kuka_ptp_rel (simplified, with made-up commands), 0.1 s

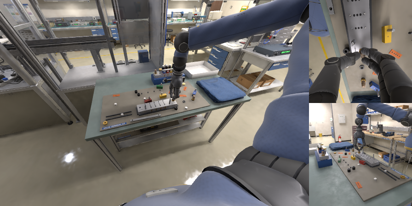R joints -50 128 45 122 -68 15 166, 636 -354 88, -1 0 -100, 98 -21 -1, 1, tips 0 -12 176, 15 10 178, -15 14 177. Torso joints 596. Base. Head -19 44. Camera 133 -33 585, 68 -23 -70, -33 -95 0

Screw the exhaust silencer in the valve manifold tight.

GRIP(0.0)
SET_thumb({thumb_x 0.0, thumb_y 0.9, thumb_z -0.5})
